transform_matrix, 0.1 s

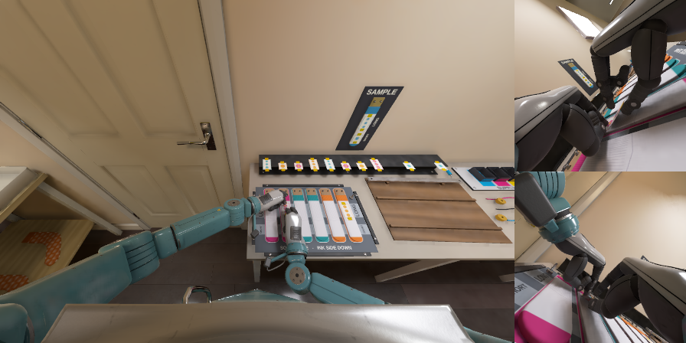R 405 -111 35, 77 0 -64, 64 -12 76, 3, tips 15 32 124, 16 56 126, 6 44 68. L 457 -105 18, 30 -52 -80, -40 69 -60, 0, tips 21 -44 80, 17 -49 125, 6 -44 75. Base. Head 0 50. Camera 110 0 627, 64 0 -77, 0 -100 0
right matrix: 0.076 0.638 0.766 0.405 0.993 -0.117 -0.001 -0.111 0.089 0.761 -0.643 0.035; gripper: 0.003; thumb: 0.015 0.032 0.124; index: 0.016 0.056 0.126; middle: 0.006 0.044 0.068
left matrix: -0.866 -0.400 0.299 0.457 -0.500 0.695 -0.517 -0.105 0.000 -0.598 -0.802 0.018; gripper: 0.000; thumb: 0.021 -0.044 0.080; index: 0.017 -0.049 0.125; middle: 0.006 -0.044 0.075
base: 0.000 0.000 0.000
head: 0.001 0.872

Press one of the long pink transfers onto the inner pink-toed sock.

right matrix: 0.076 0.639 0.766 0.405 0.993 -0.117 0.000 -0.111 0.089 0.760 -0.643 0.035; gripper: 0.013; thumb: 0.015 0.024 0.124; index: 0.015 0.062 0.126; middle: 0.006 0.044 0.073
left matrix: -0.864 -0.407 0.297 0.457 -0.504 0.701 -0.505 -0.102 -0.003 -0.585 -0.811 0.009; index: 0.018 -0.042 0.122; middle: 0.006 -0.044 0.074
head: 0.000 0.871
